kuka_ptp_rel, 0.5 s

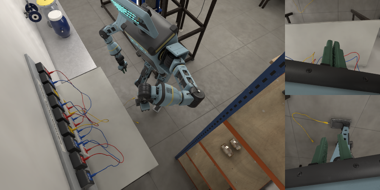R joints 52 51 -124 88 8 -19 -2, 114 -325 502, -5 19 -98, -96 -27 0, 24. L joints 129 70 -84 109 103 -106 16, 429 381 1139, 6 -3 -100, 42 91 0, 3. Torso joints 454. Base. Camera 701 721 2128, -30 -37 -88, -77 64 -1

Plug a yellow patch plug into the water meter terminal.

R: PTP_REL {A1 0.11, A2 -0.06, A3 -0.12, A4 -0.09, A5 0.15, A6 0.11, A7 -0.04}
L: PTP_REL {A1 -0.04, A2 -0.16, A3 -0.04, A4 -0.17, A5 -0.05, A6 0.02, A7 -0.02}
L: GRIP(6.5)
SET_base({forward -60.9, left 41.2, turn_left 15.48})
